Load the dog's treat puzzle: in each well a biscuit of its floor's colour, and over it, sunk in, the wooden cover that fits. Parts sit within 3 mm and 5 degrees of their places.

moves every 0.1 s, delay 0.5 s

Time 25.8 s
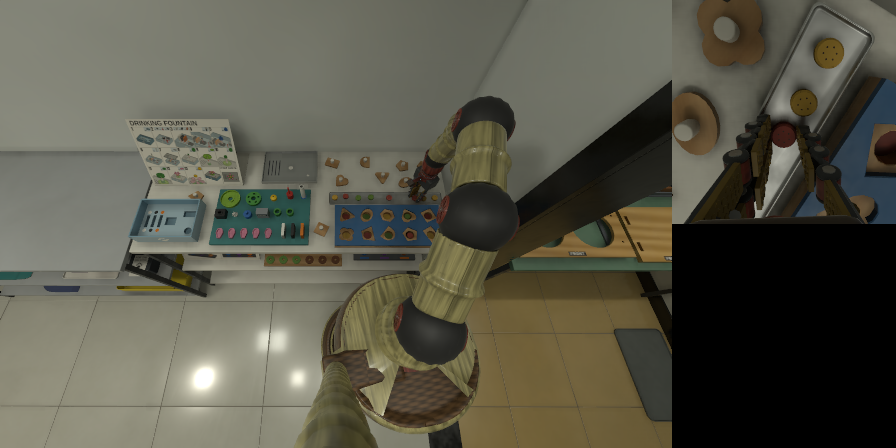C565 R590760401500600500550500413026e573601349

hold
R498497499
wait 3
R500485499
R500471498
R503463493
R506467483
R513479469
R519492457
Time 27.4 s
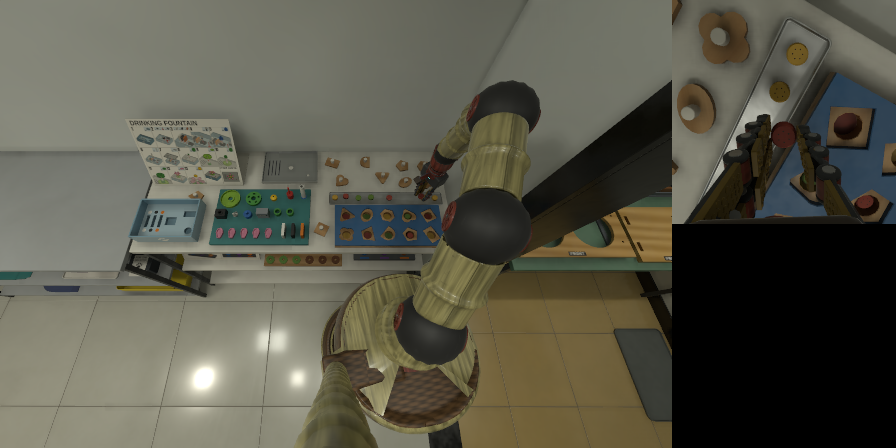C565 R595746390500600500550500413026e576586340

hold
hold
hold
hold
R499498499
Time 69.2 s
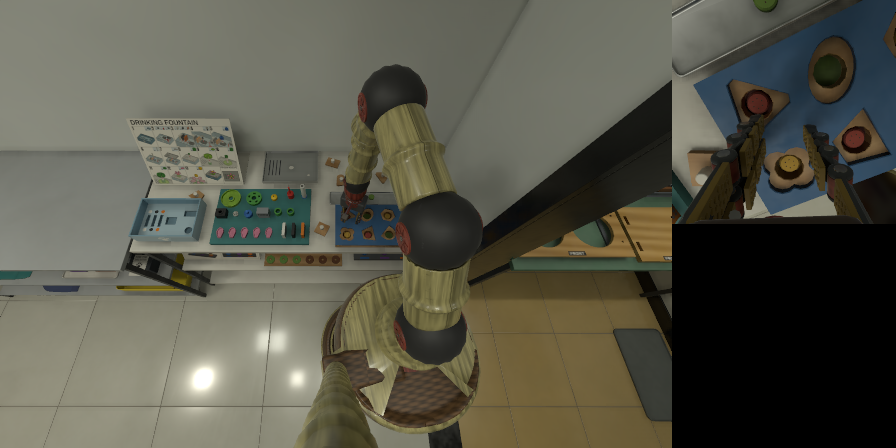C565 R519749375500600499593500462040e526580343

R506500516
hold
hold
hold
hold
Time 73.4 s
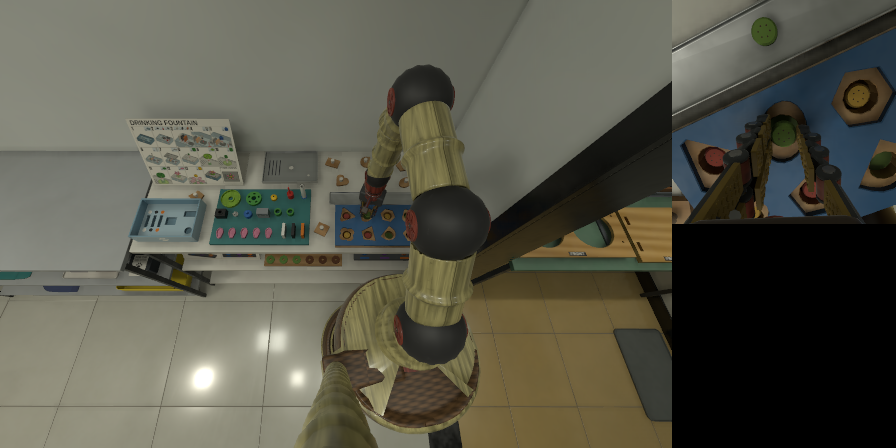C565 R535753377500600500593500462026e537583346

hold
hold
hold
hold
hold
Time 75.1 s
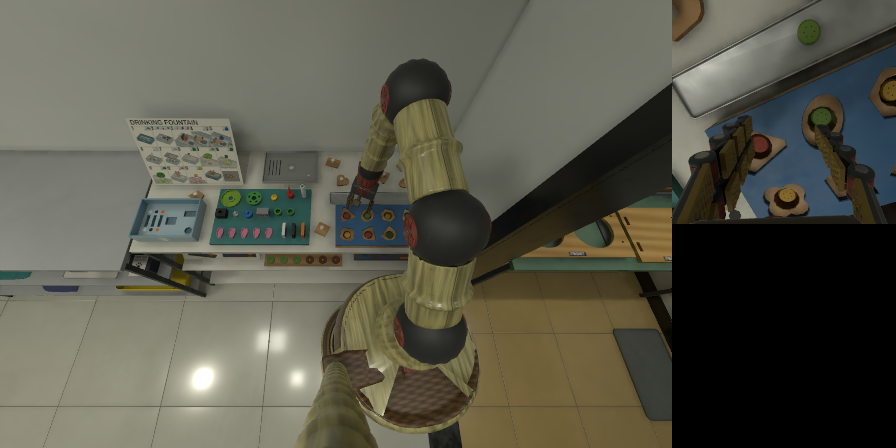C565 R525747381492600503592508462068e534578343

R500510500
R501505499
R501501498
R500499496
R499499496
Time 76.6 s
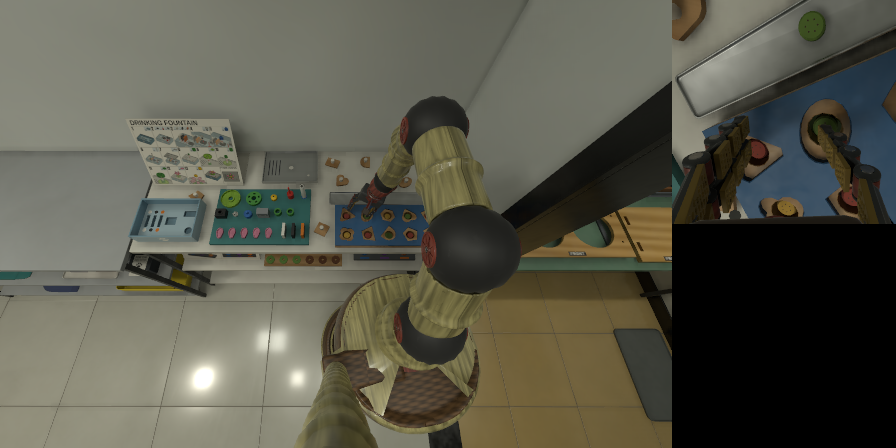C565 R526751380478597509590524463070e542586335

hold
R502497498
R502499499499500500500
hold
hold
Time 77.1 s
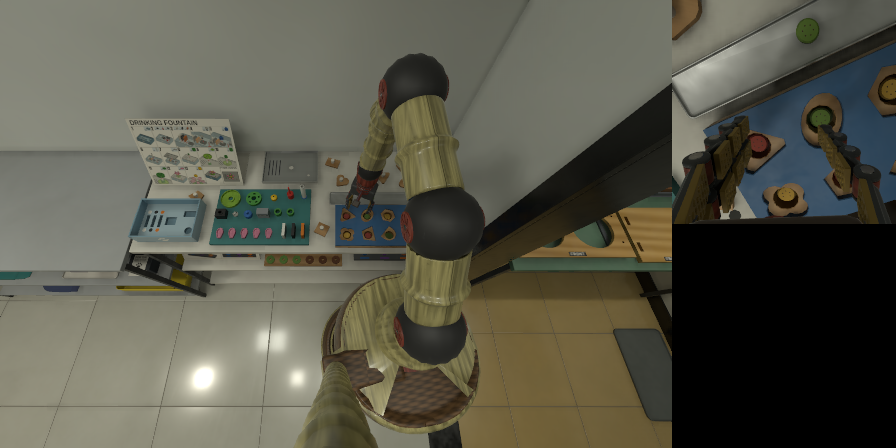C565 R524746380499600501592502462070e531577344

hold
hold
R510499510500500500470
R520501524
R532504540
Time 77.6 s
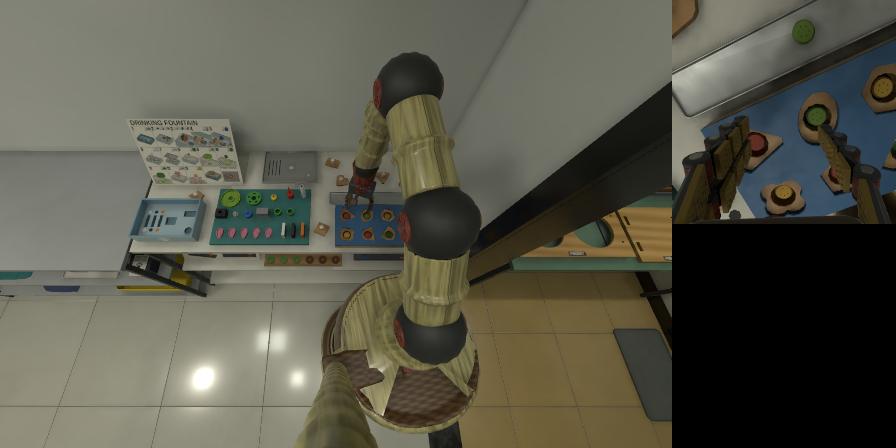C565 R524745380500600500593500462070e530577345

R538507546
R534509541501500500500
R524508529
R512504513
hold
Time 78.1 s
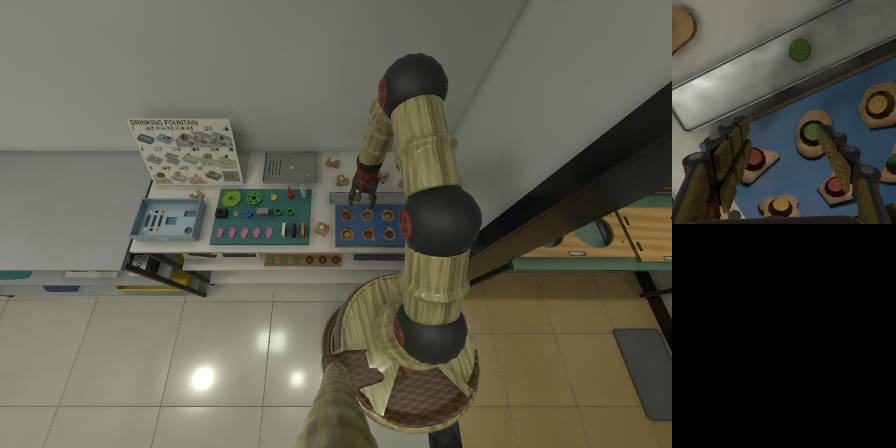C565 R529746387500600500593500462070e533579347

R500498498
hold
R500499500
R500506500
R500518499
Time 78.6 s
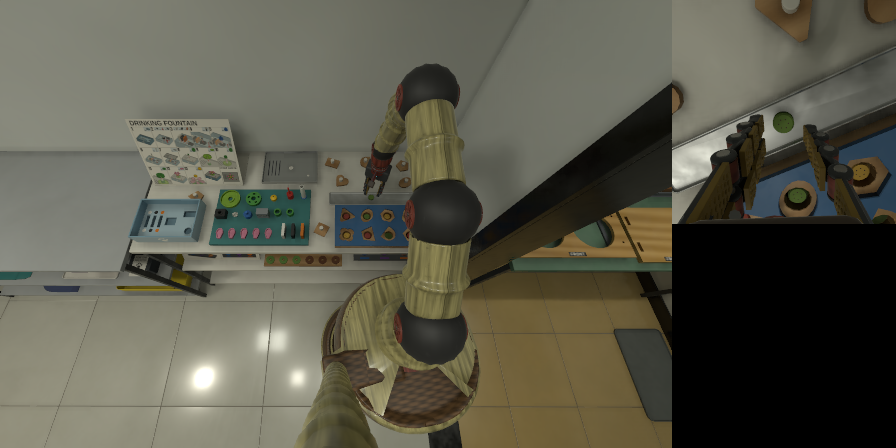C565 R541750402500600499593500462040e542587352

R500525498
R500522499
R500512500
hold
R500499498
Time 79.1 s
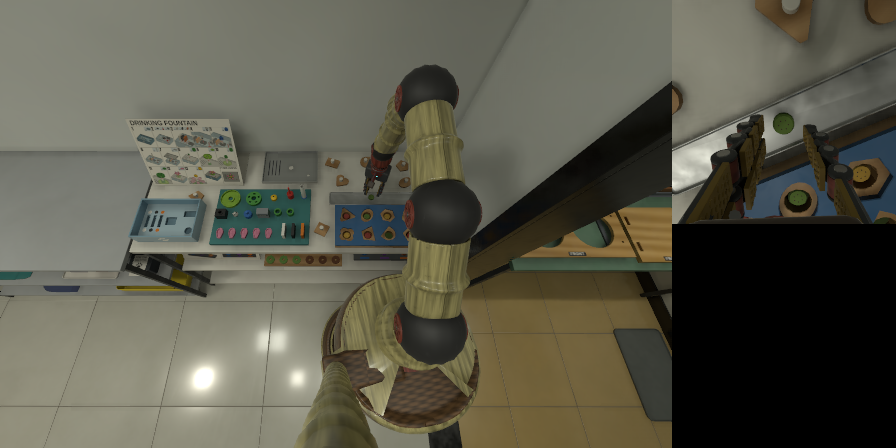C565 R541753402500600500593500462040e542590354

hold
R500499498500500500485
hold
hold
hold
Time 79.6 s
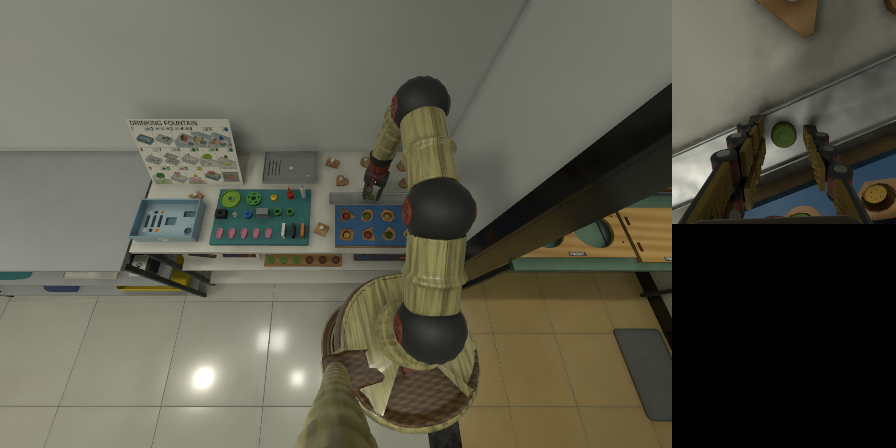C565 R541760402500600500593500462040e542595356

hold
hold
hold
hold
hold
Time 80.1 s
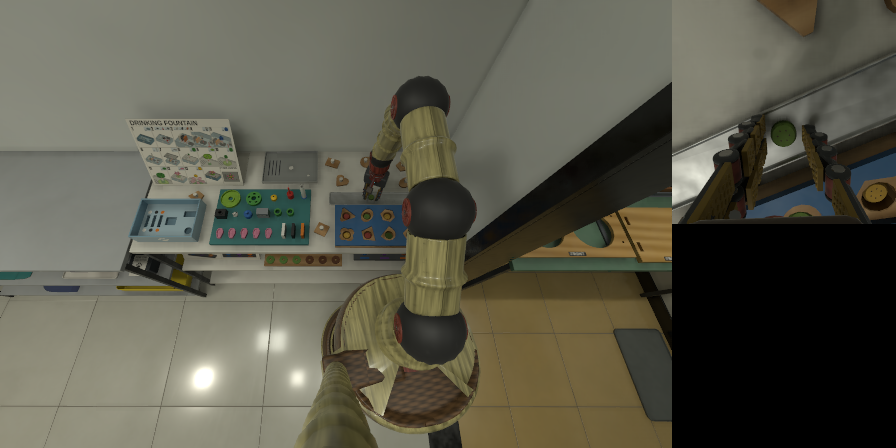C565 R541760402500600500593500462031e542596356

hold
R500486499
R501473498
R503465491
R507469479
R512479464
R517489452
R519498444
R520500443
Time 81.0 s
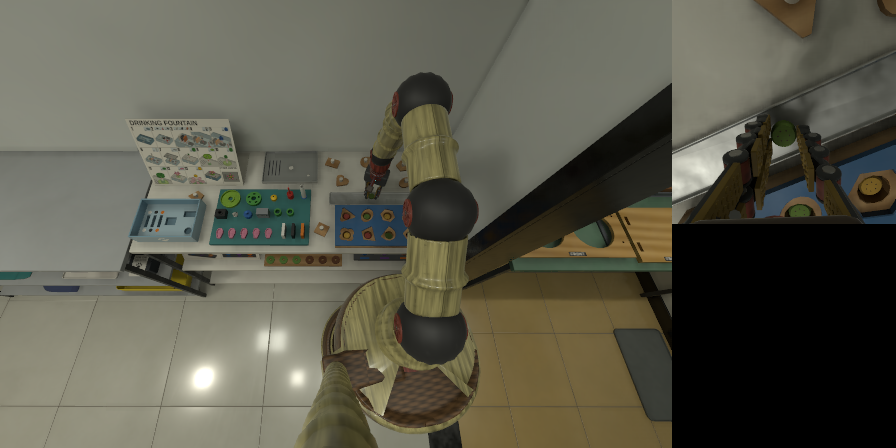C565 R541754401500600500593500462026e542588352

R519502443
R519502444
R517505448
R515509456
R509512472
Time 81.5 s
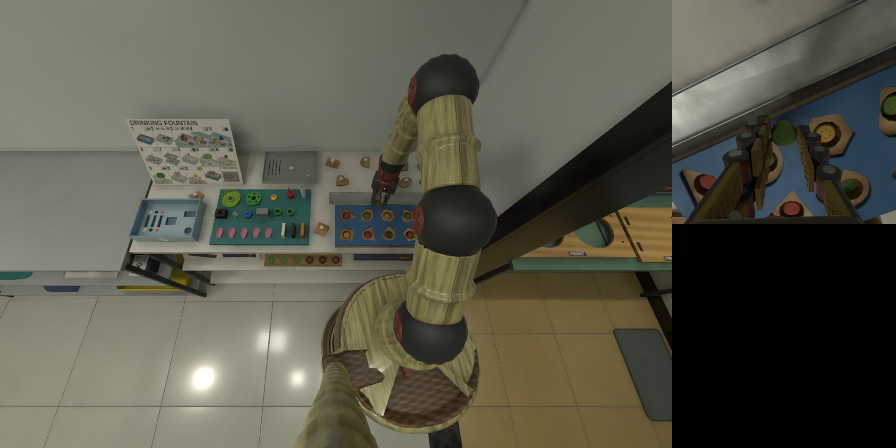C565 R548747381500600501593500462026e548578345

R504513487
R500508497
hold
R500498499
hold
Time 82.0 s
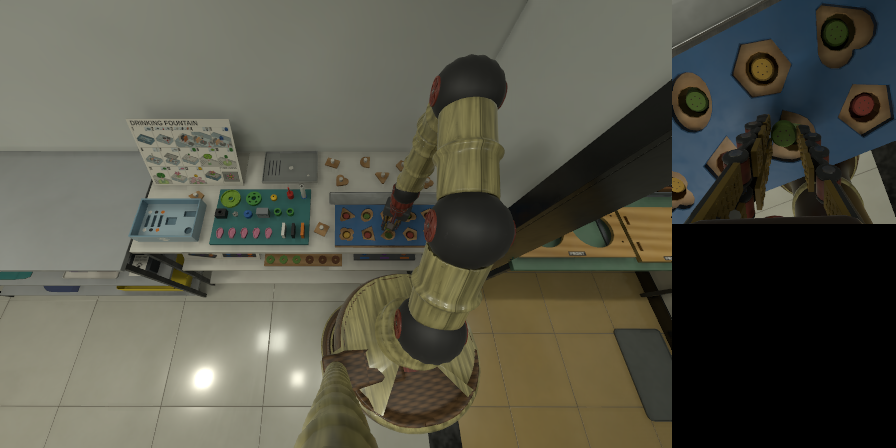C565 R556750356500600500593500462026e555578343

hold
hold
R499499499500500500514
hold
hold
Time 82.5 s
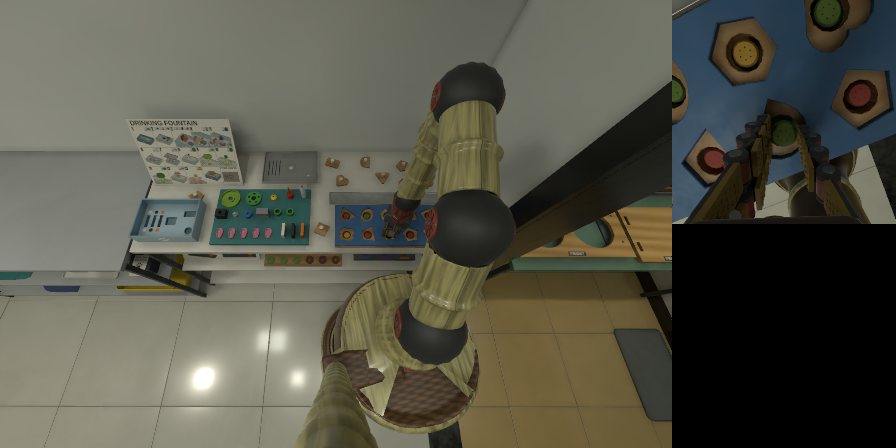C565 R557753354500600500593500462026e555580343

hold
hold
hold
hold
hold
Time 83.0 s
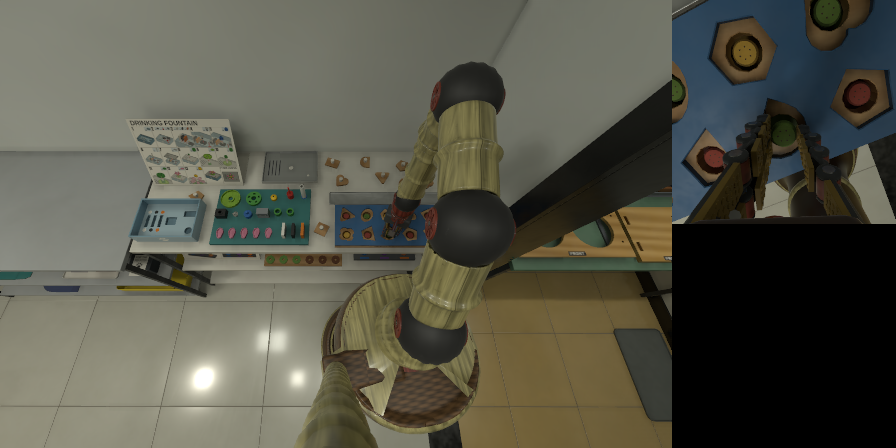C565 R556753354500600500593500462026e555580343

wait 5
R491490504500500500530
R481481508
R475477511
R477481509
R488488507500500501500
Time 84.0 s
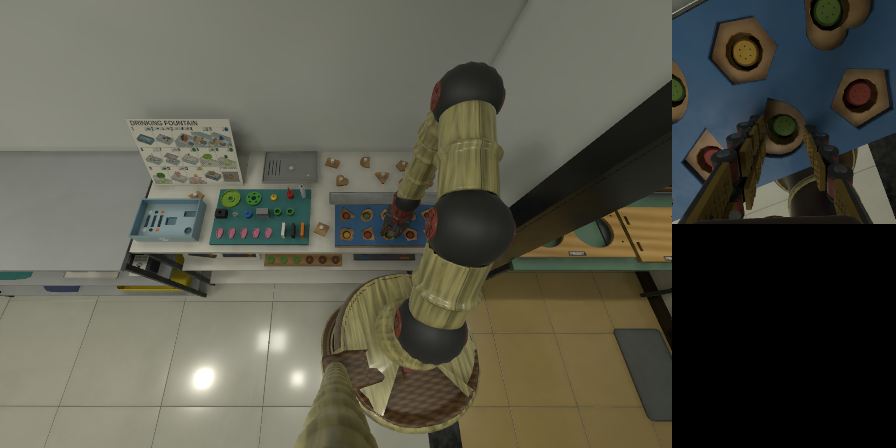C565 R556753354500600500593500462040e555580343

R499495503501500503500e502499501
R503501499502500505500
R501503498502500506500
R499503497503500506500
R500501497502500505500
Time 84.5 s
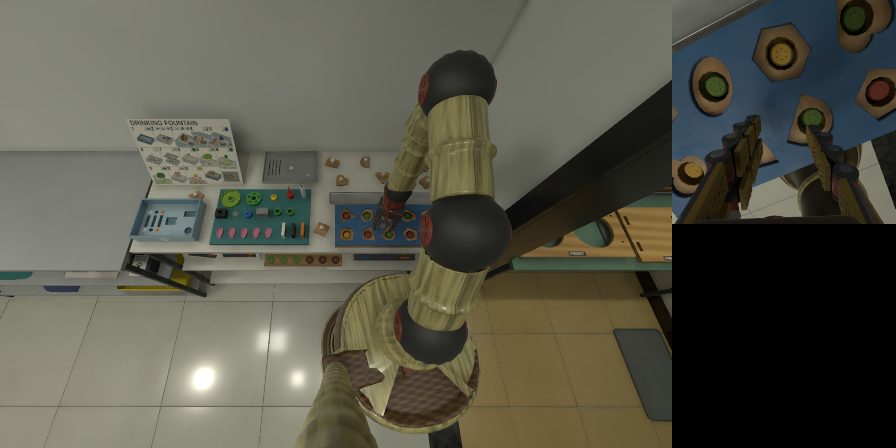C565 R548745359500600500593500462055e548573340

R501501499502500505500
R502504500503500507500
R503508498505500511500
R503510497506500512500
R503511497504500508500
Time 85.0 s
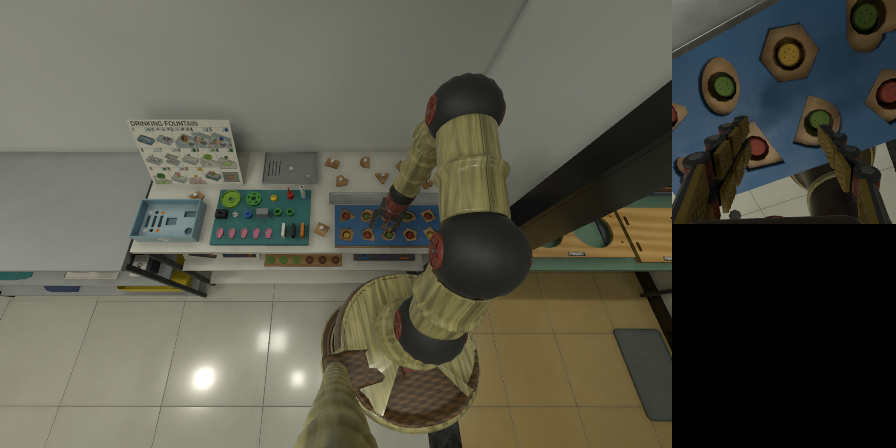C565 R547748359491600503592509462070e551577330

R501511498
R500510500
R499507500
R500503500
R499500497
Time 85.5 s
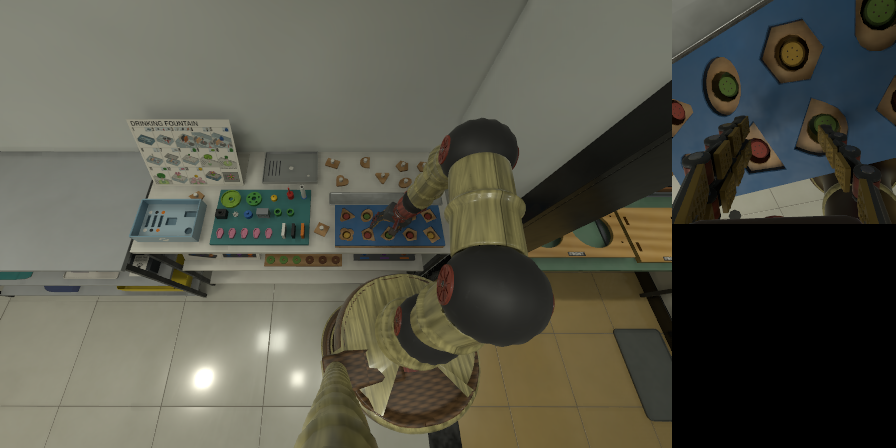C565 R548751359477597509590525463070e556585318

R498499496
R497499496
hold
R499496499
R499490499
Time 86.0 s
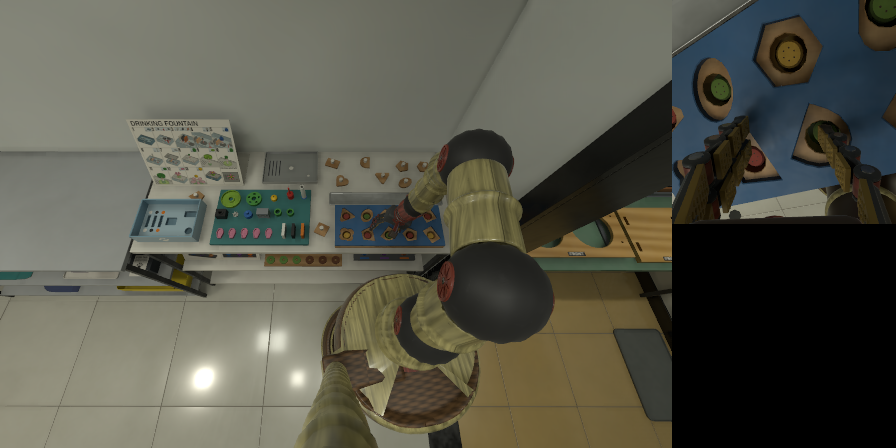C565 R548756359476597509589526463070e558590318

R499485499499500498500
R498483499497500492500
R497484500495500489500
R496489501496500490500
R498493501497500493500
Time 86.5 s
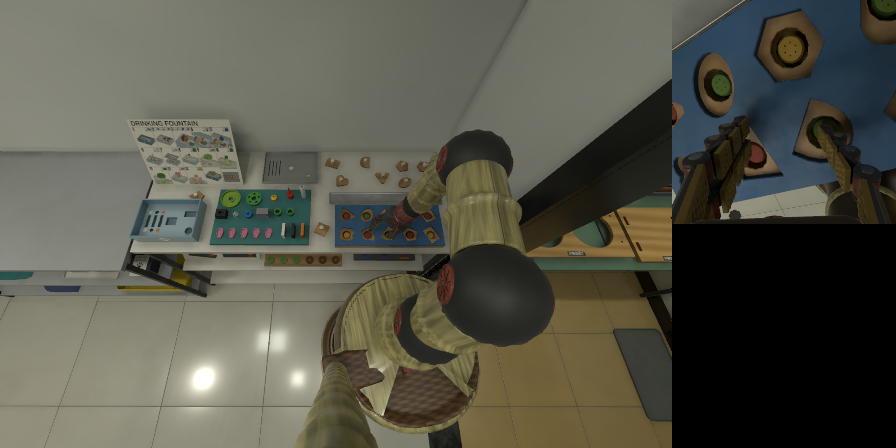C565 R547754358476597509589526463070e557589317

R499495499497500494500
R500494499498500495500
R500495499498500494500
R500494500498500494500
R498497499498500496500e490494531
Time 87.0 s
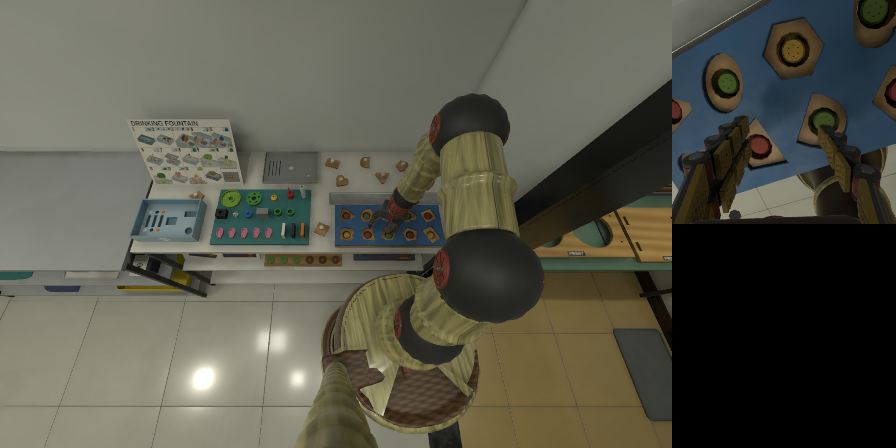C565 R547748358490599504592511462070e551578327

hold
hold
hold
hold
R500499499
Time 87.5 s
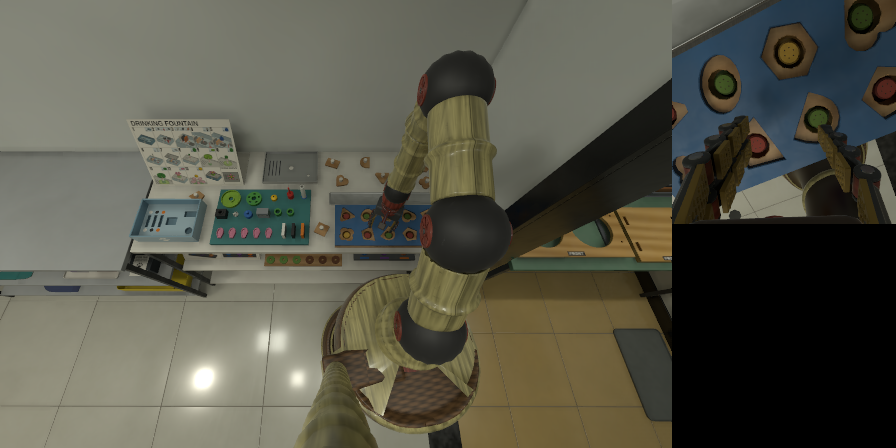C565 R546746359499600500593501462070e546572342

hold
hold
R499499499
hold
hold
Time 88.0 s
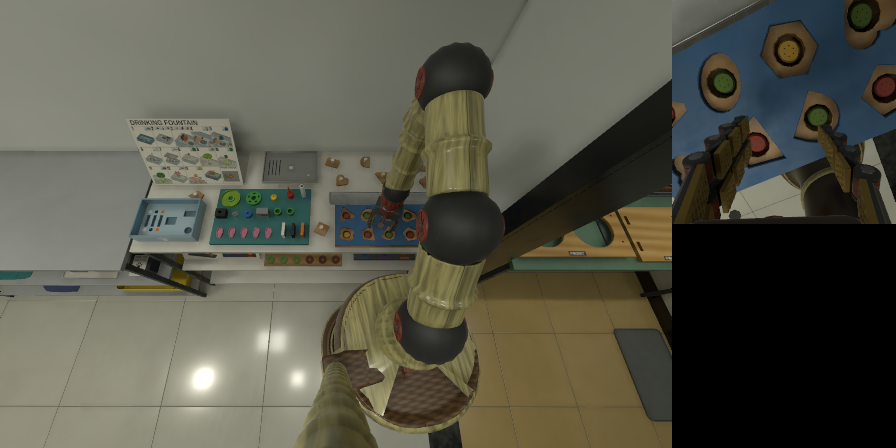C565 R546745358500600500593500462070e546572343

hold
R502499511500500500463
R504498526
R507499544
R508500554
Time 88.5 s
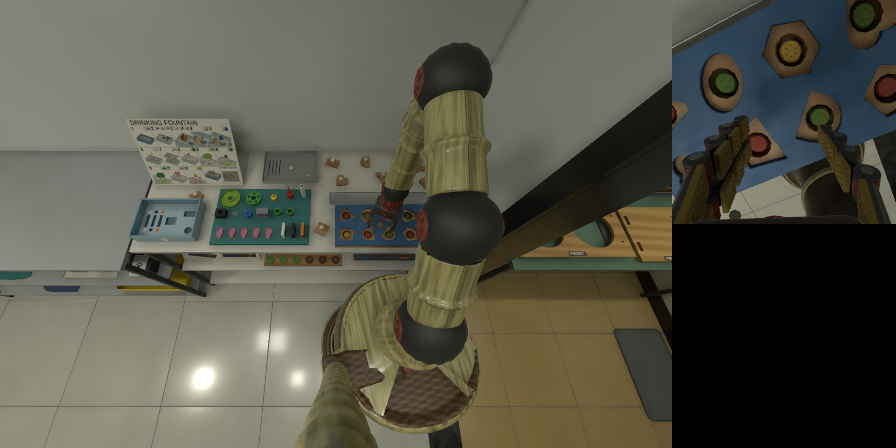C565 R546745358500600500593500462070e546572343

R509500560
R509500560
R509500559
R509500559
R509500560
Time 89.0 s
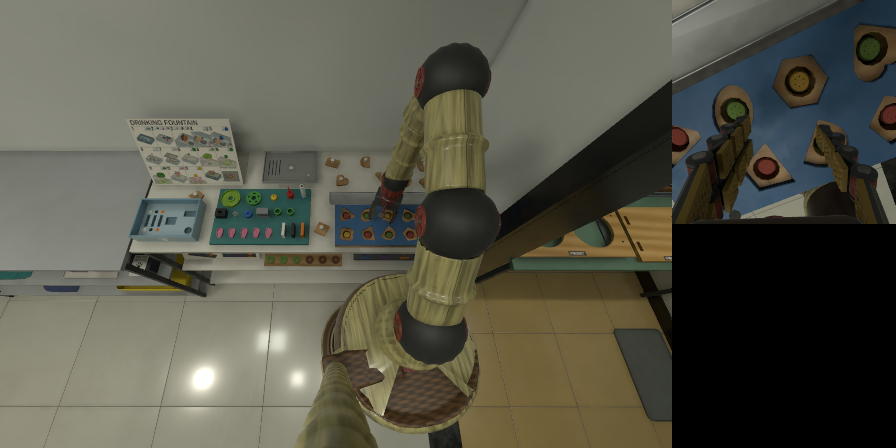C565 R548745374500600500593500462060e547575346

R508501560
R508501560
R508500557
R506502545
R504504530
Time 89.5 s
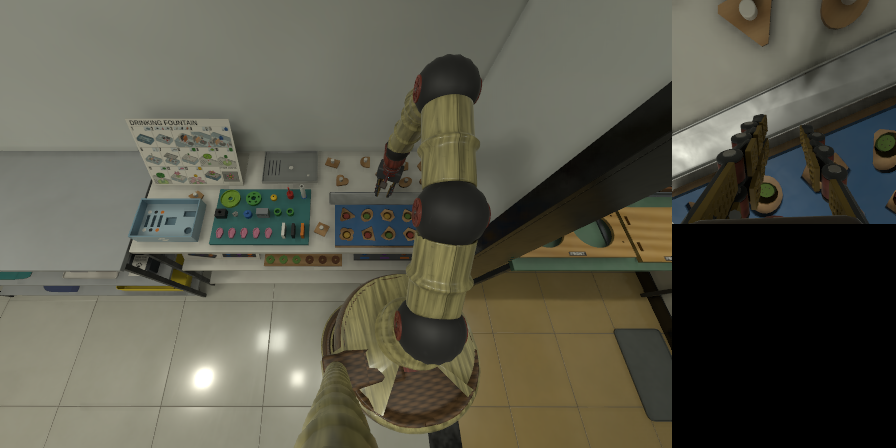C565 R552747404500600499593500462033e550585353

R502503513
R501500504
hold
hold
hold
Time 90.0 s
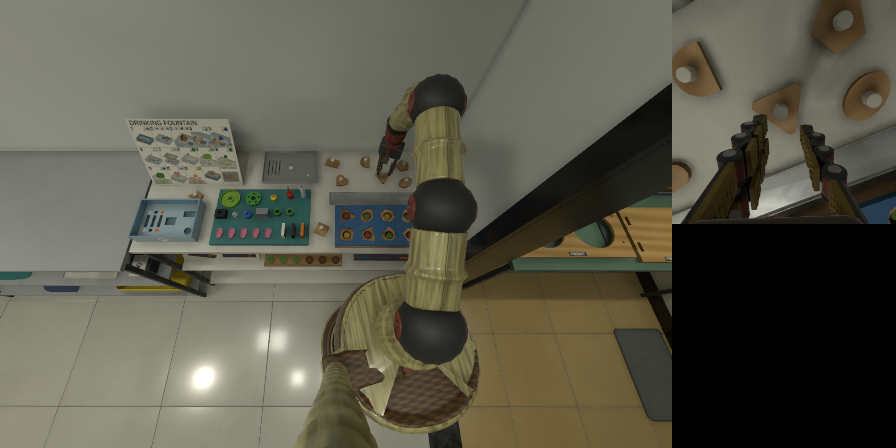C565 R555749429500600499593500462033e551599360

R499513499
R499526499
R499529497
R500518500
R500508499
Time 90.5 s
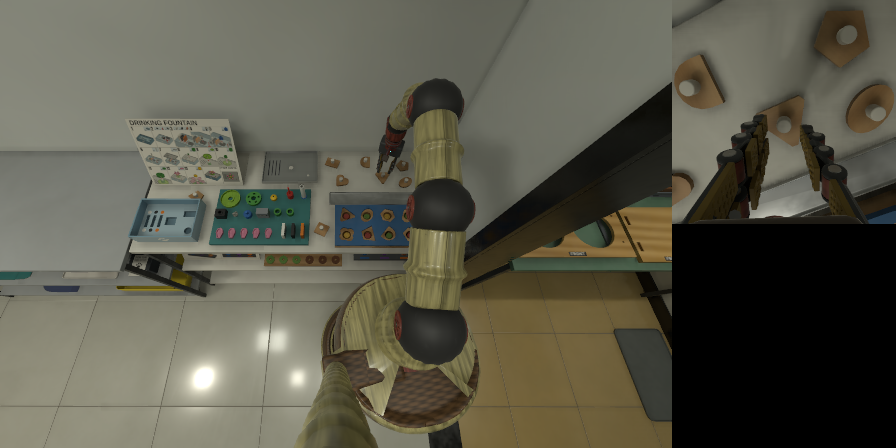C565 R556749431500600500593500462033e551600361

hold
hold
R500500498500500500490
R500500498500500500490
R499500498500500500490
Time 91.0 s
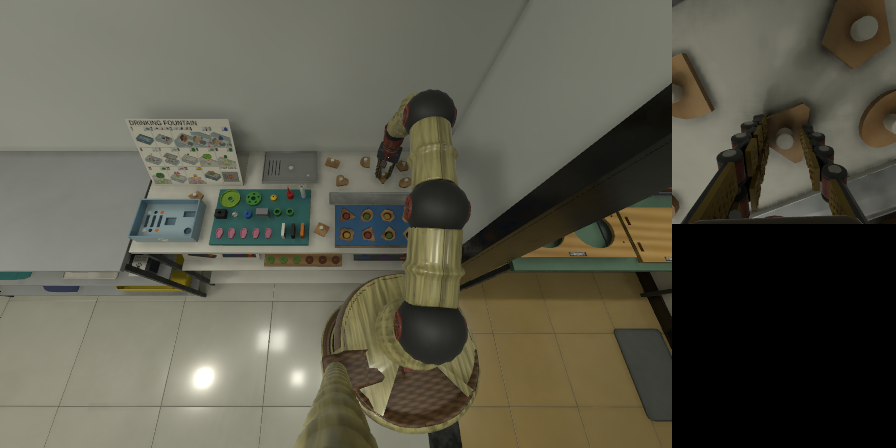C565 R556760431500600500593500462033e551609362

hold
R499500498500500500477
R500500498
hold
hold
hold
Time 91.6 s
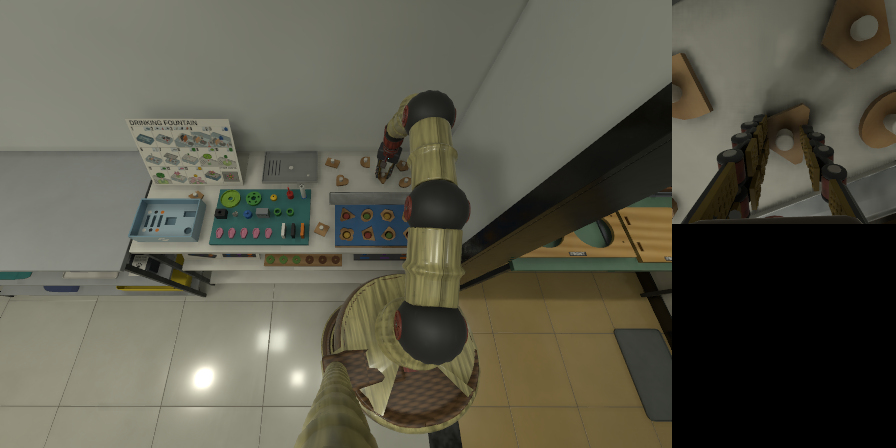C565 R556760431500600500593500462031e551609363

hold
hold
hold
hold
hold
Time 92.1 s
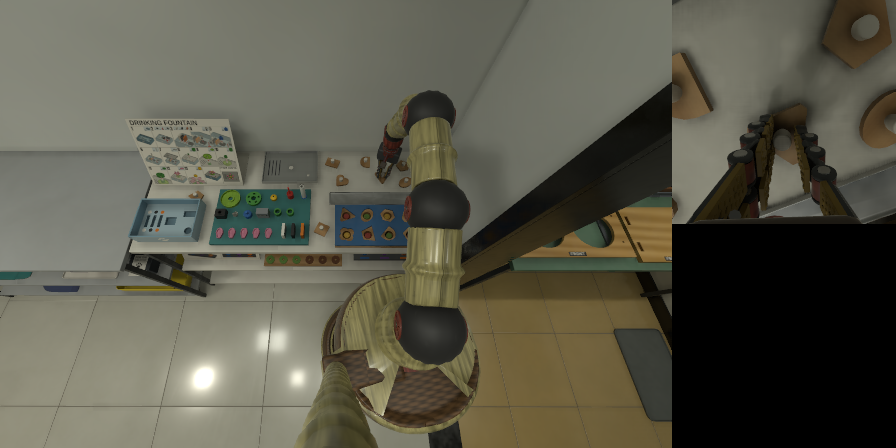C565 R556760431500600500593500462017e551609363

hold
hold
R495488493500497500500
R489478485500493500500
R478474473500484500500
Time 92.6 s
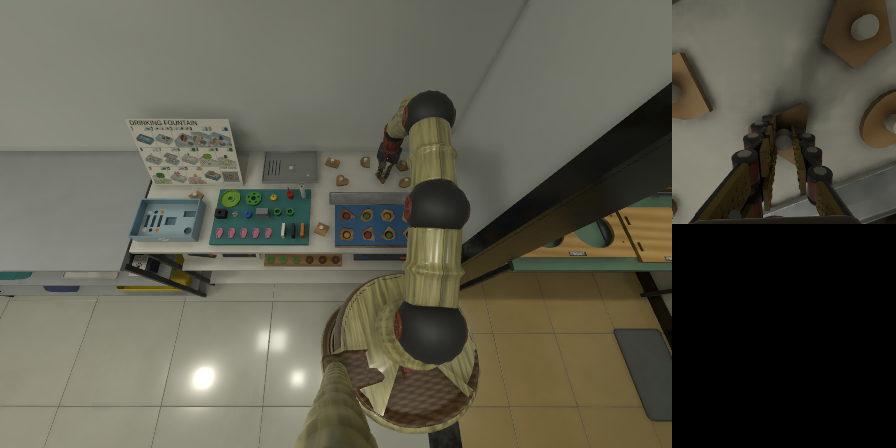C565 R556760431500600500593500462015e551609363

R467479459500475500500
R461486453500467500500
R460490452499464500500
R461493453498462499500
R462493454499461500500
R462492454499461500500
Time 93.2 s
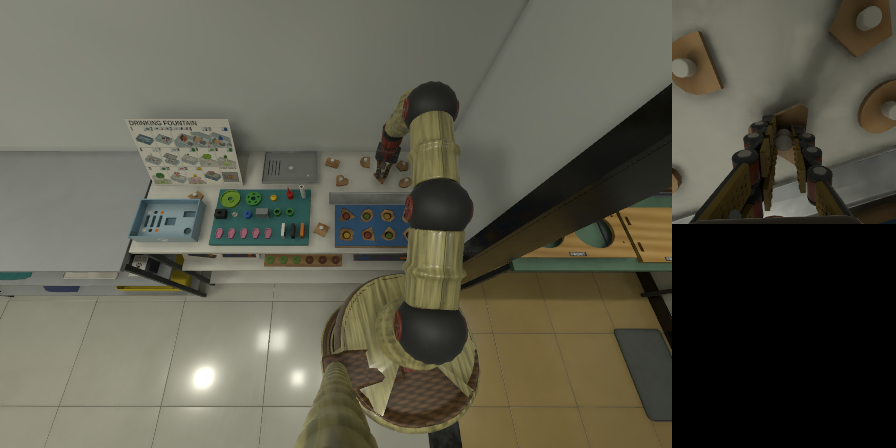C565 R549753423500600500597500477015e546597358

R462492452499462500500
R461492452499464500500
R463493453499467500500
R470497462499476501500
R480501474500484501500
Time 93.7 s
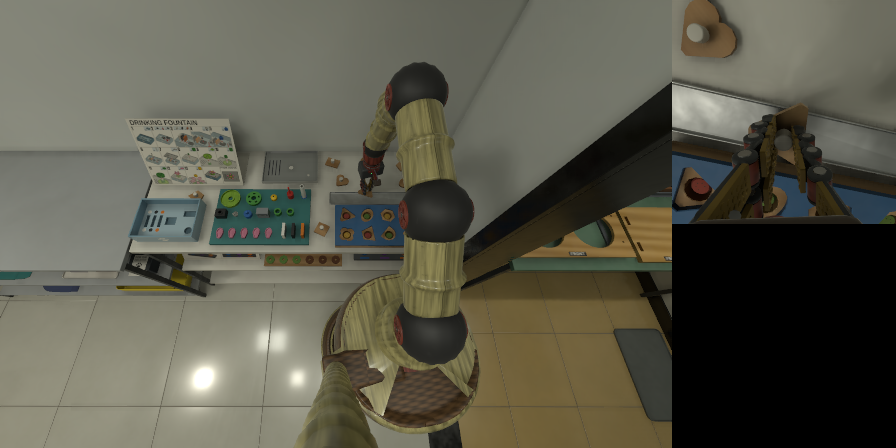C565 R531749400500600500591499540015e534584351

R491502487
hold
R501498500
hold
R500498499500500500500
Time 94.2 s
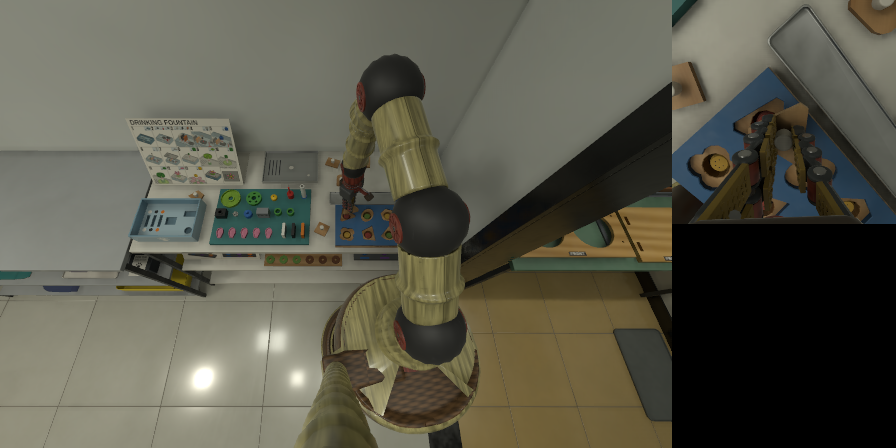C565 R513746379501600500557499582015e522578345

R501500499
R502505500
R503508500
R503508500500501500500
R502506500
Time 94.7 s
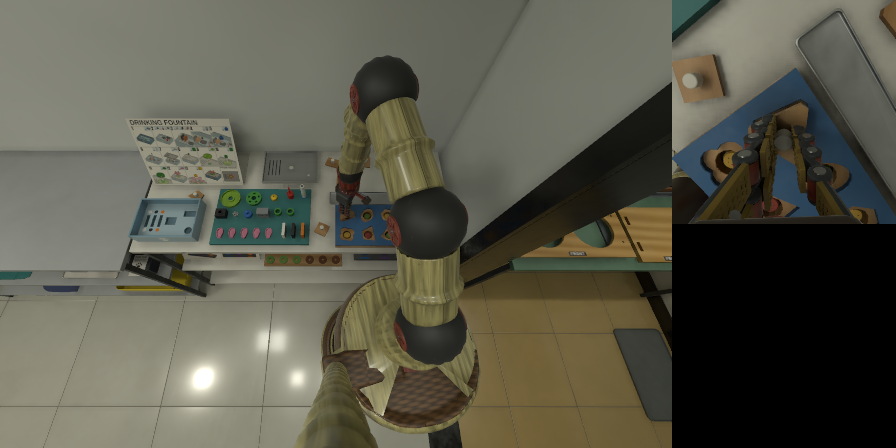C565 R511747377500600500554500584015e520578344

R501505499
R500505499
R501504499
R501503499500500500510
hold
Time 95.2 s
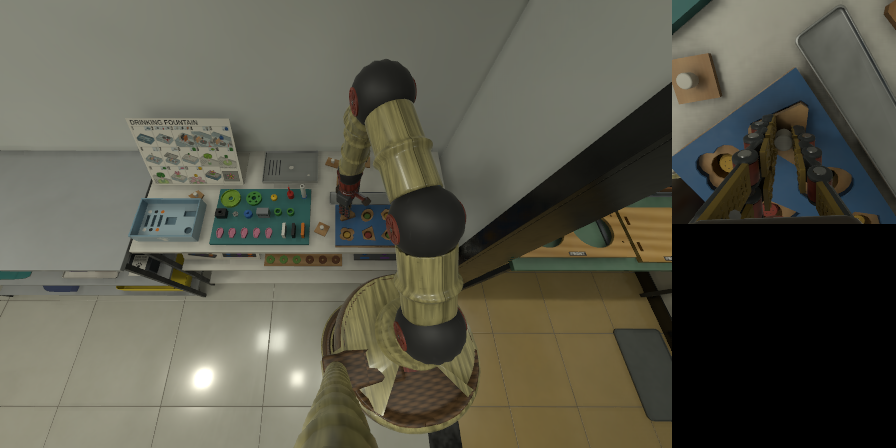C565 R512750377500600500555500584015e521581346

hold
R501500499
hold
hold
hold
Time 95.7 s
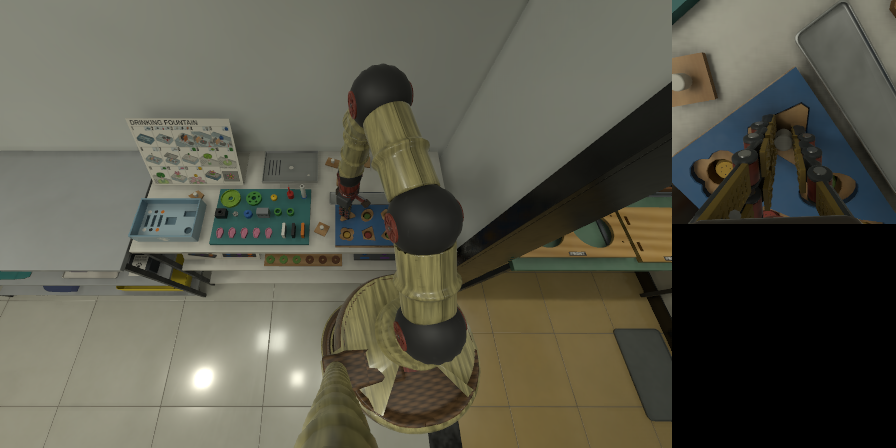C565 R512753377501600500555500584015e520583347

hold
hold
hold
R500487499500500501508
R500474500
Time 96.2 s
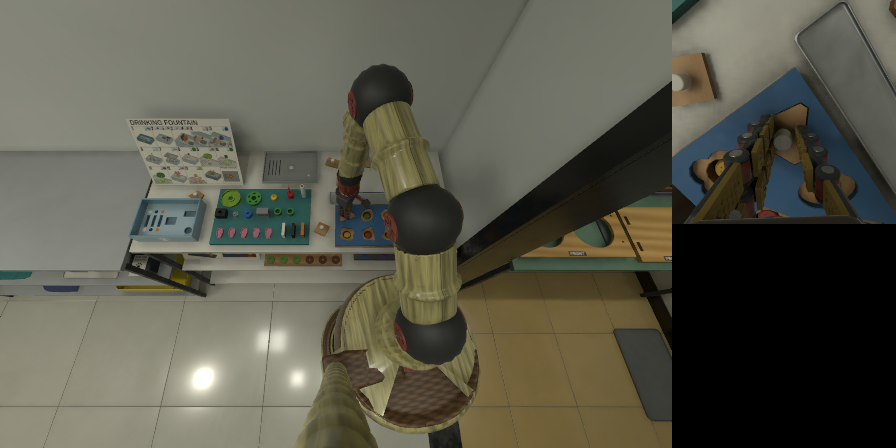C565 R512753377501600500555500584025e520583347

R500468509
R500474518500499500500
R497488537500498500500
R495499553500498500500
R494507561500498500500
R495507562500498500500
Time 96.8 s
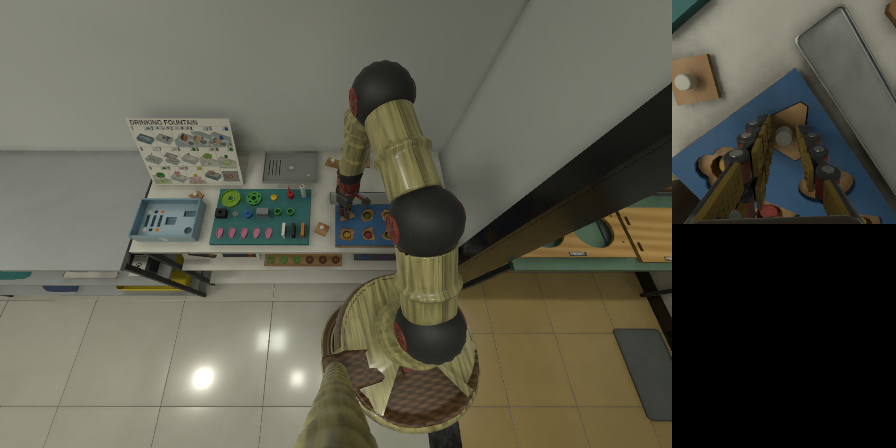C565 R512747377500600500555500584027e521577343

R495506561501498500500
R495505558501498500500
R496506545
R498507531
R499505515
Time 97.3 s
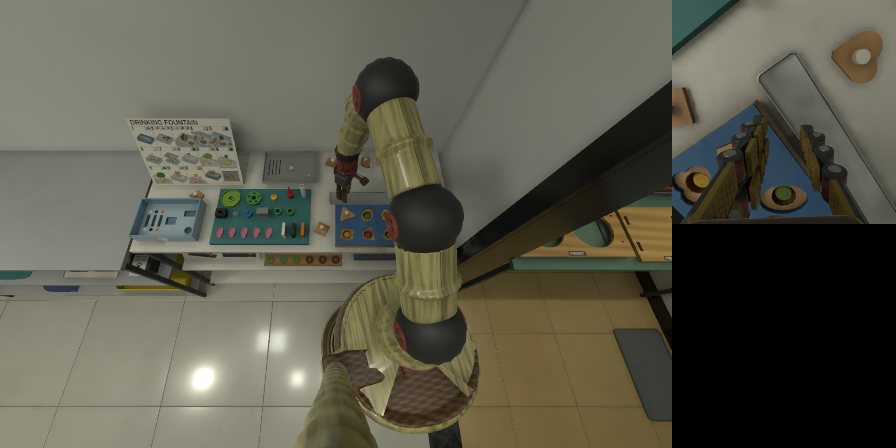C565 R509745400500600499552501585033e522586350

hold
hold
hold
hold
hold
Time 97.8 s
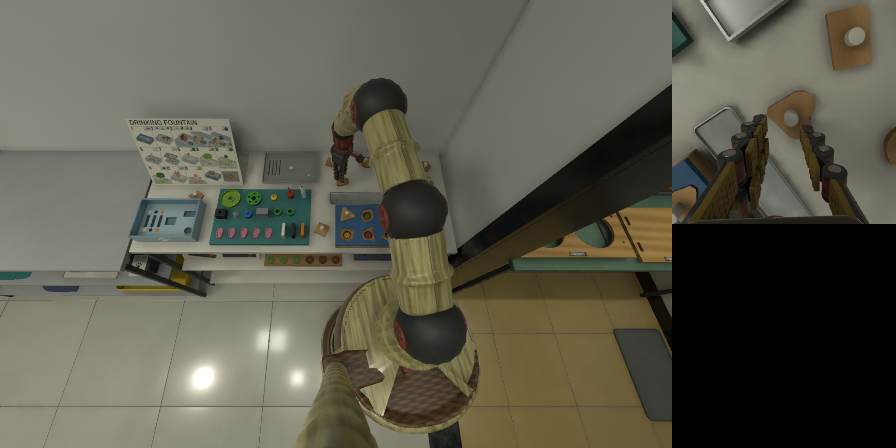C565 R507749422500600499550501587033e522598356

hold
R502498500
hold
R502498499
hold
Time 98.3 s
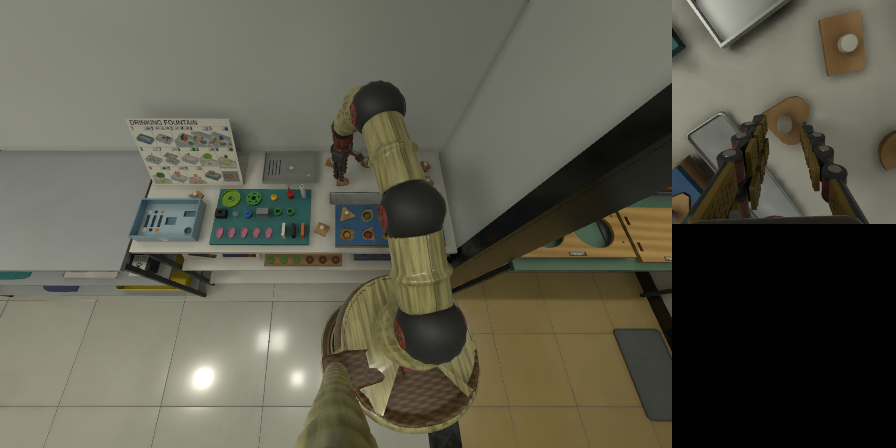C565 R507749424500600500550500586033e522599357

hold
hold
R501512499
R501525498
R501529497500499500500
R500519500
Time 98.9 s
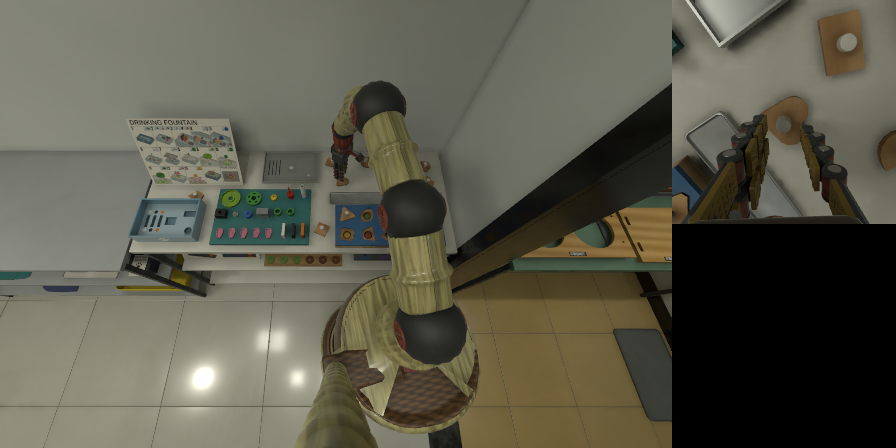C565 R507749424500600500550500586033e522599357

R501508500
hold
hold
R501500498500500500476
hold
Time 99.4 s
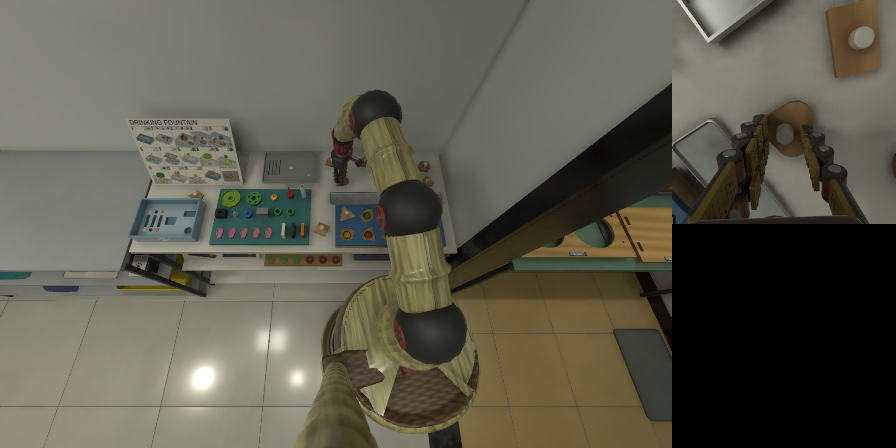C565 R507758424500600499550500587033e522606359

hold
hold
hold
hold
hold
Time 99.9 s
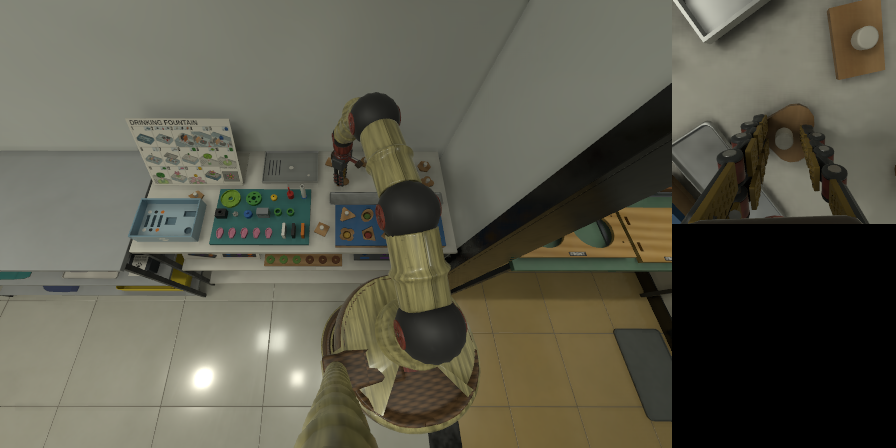C565 R507760424500600500549500587033e522608360

hold
hold
hold
hold
hold
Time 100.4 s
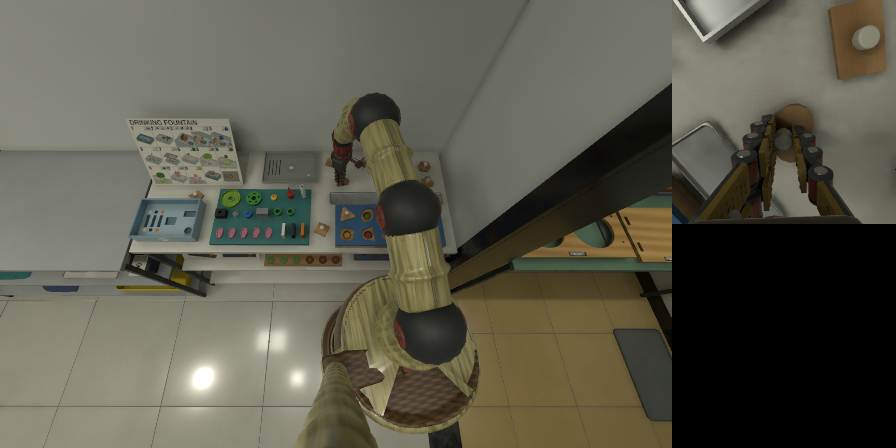C565 R507760424500600500549500587016e522608359

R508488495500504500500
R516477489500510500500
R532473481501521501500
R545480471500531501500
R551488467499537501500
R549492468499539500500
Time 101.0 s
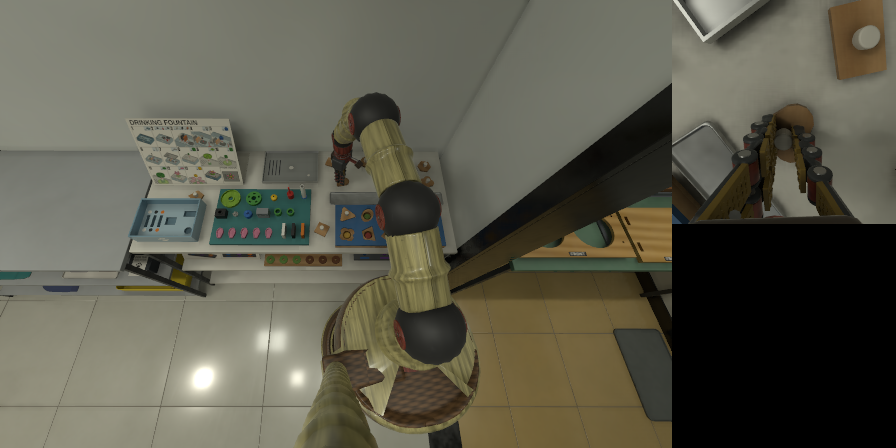C565 R507760424500600500550500587015e522606359

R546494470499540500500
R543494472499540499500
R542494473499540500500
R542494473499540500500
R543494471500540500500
